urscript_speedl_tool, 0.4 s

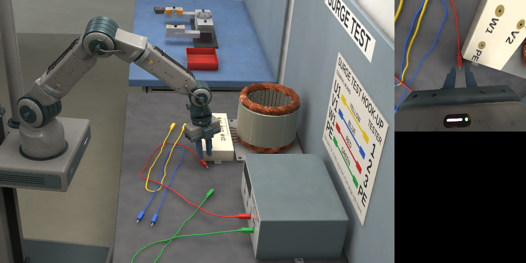R 73 1062 1616, 13 99 -2, 86 -10 50, 22. Base. Camera 1115, 2 52 86, 100 -5 0

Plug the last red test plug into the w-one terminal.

speedl(in_tool([0.003, -0.002, 0.062, 0.06, -0.01, 0.05]), a=5)
rq_move(205)
set_base([0.000, 0.000, 0.000])
